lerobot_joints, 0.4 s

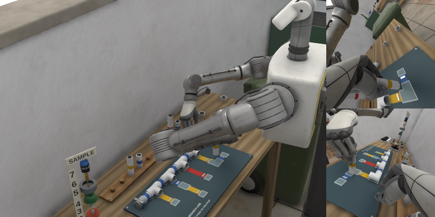R joints 31 47 -43 96 94 -73 -41, 511 -210 80, -34 4 -94, 14 99 0, 3, tips 16 36 134, 17 64 136, 7 47 80, -11 44 72. L joints 58 20 -104 119 6 -62 46, 377 -136 110, 32 4 -95, -13 99 0, 12, tips 15 -29 134, 17 -66 135, 7 -49 68, -11 -46 61. Torso joints 923. Base. Camera -135 1336 1245, 40 -75 -52, -89 -45 -4
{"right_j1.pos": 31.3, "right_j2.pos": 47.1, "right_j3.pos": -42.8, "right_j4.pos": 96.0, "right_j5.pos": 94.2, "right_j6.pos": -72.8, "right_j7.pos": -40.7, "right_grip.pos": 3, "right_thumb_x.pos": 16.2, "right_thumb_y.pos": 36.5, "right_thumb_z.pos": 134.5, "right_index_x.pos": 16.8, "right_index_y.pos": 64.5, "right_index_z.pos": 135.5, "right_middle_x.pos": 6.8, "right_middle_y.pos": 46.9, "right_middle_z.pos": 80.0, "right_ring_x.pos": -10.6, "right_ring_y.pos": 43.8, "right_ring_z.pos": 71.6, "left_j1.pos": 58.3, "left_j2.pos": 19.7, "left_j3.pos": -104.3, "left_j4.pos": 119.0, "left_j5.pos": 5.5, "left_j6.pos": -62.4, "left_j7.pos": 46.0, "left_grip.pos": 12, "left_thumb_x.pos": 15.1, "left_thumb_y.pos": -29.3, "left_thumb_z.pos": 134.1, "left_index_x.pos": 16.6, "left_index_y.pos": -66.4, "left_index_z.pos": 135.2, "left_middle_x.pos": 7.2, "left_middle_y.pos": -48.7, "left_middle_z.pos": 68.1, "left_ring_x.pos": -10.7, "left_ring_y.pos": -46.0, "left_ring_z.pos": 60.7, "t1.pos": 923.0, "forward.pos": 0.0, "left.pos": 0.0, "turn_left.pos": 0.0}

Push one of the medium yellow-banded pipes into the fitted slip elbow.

{"right_j1.pos": 35.3, "right_j2.pos": 38.9, "right_j3.pos": -47.7, "right_j4.pos": 94.5, "right_j5.pos": 88.4, "right_j6.pos": -69.5, "right_j7.pos": -33.7, "right_grip.pos": 3, "right_thumb_x.pos": 15.7, "right_thumb_y.pos": 36.6, "right_thumb_z.pos": 134.4, "right_index_x.pos": 16.7, "right_index_y.pos": 65.0, "right_index_z.pos": 135.6, "right_middle_x.pos": 6.6, "right_middle_y.pos": 46.8, "right_middle_z.pos": 79.7, "right_ring_x.pos": -10.6, "right_ring_y.pos": 43.9, "right_ring_z.pos": 71.2, "left_j1.pos": 64.3, "left_j2.pos": 25.9, "left_j3.pos": -106.5, "left_j4.pos": 121.7, "left_j5.pos": 22.4, "left_j6.pos": -42.6, "left_j7.pos": 40.1, "left_grip.pos": 0, "left_thumb_x.pos": 16.0, "left_thumb_y.pos": -44.2, "left_thumb_z.pos": 130.3, "left_index_x.pos": 18.5, "left_index_y.pos": -53.3, "left_index_z.pos": 131.0, "left_middle_x.pos": 7.1, "left_middle_y.pos": -48.2, "left_middle_z.pos": 68.5, "left_ring_x.pos": -10.7, "left_ring_y.pos": -45.4, "left_ring_z.pos": 60.8, "t1.pos": 921.5, "forward.pos": -0.1, "left.pos": 0.0, "turn_left.pos": 0.0}
